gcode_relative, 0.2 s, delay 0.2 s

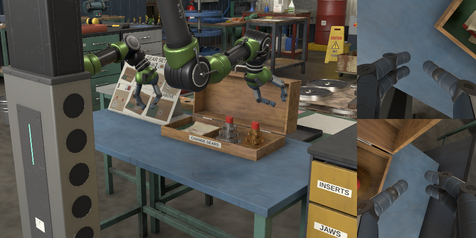R 639 -235 196, 57 -33 -75, 37 -71 60, 24, tips 0 -21 145, 12 20 147, -12 20 146. L 435 219 136, 0 0 -100, 54 -84 0, 17, tips 0 18 146, 12 -17 146, -12 -17 147. Base. Camera -733 -1085 600, 69 67 -29, 69 -72 -1

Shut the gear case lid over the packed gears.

T1 G91 G1 X20.3 Y43.6 Z18.2 A-4.1 B-1.2 C9.8 S24.1
T2 G91 G1 X-17.8 Y21.4 Z3.4 A0.3 B0.1 C4.5 S17.2
